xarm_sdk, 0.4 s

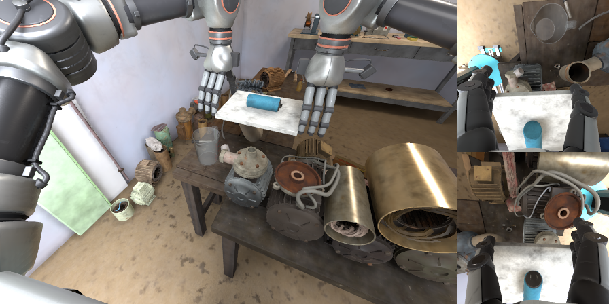R 586 -99 359, -1 0 -100, -100 3 1, 126, tips 0 -76 145, 23 74 147, 0 74 147, -23 74 147. L 630 153 358, -1 0 -100, 95 -31 -1, 126, tips 0 75 145, 23 -74 147, 0 -74 147, -23 -74 146. Base. Camera 132 20 594, 73 16 -66, 22 -98 0
right.set_servo_cartesian([585.5, -99.0, 359.1, 179.3, -0.3, -91.8])
right.set_gripper_position(850)
right.move_thumb(0.0, -75.5, 144.7)
right.move_index(23.0, 73.7, 146.7)
right.move_middle(0.0, 73.7, 146.7)
right.move_ring(-23.0, 74.2, 146.8)
left.set_servo_cartesian([630.3, 152.9, 357.7, -179.6, 0.0, 71.8])
left.set_gripper_position(850)
left.move_thumb(0.0, 75.5, 144.8)
left.move_index(23.0, -74.0, 146.6)
left.move_middle(0.0, -74.0, 146.6)
left.move_ring(-23.0, -74.1, 146.4)
base.move(0.0, 0.0, 0.0)

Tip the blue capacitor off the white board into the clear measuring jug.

right.set_servo_cartesian([585.4, -96.2, 360.7, 179.5, 0.2, -91.0])
right.move_thumb(0.0, -78.8, 143.3)
right.move_index(23.0, 73.6, 146.8)
right.move_middle(0.0, 73.6, 146.8)
right.move_ring(-23.0, 74.8, 145.8)
left.set_servo_cartesian([628.2, 146.6, 359.8, -179.5, 0.3, 71.2])
left.move_thumb(0.0, 78.5, 143.1)
left.move_ring(-23.0, -73.8, 147.4)
base.move(10.2, 57.9, 0.0)
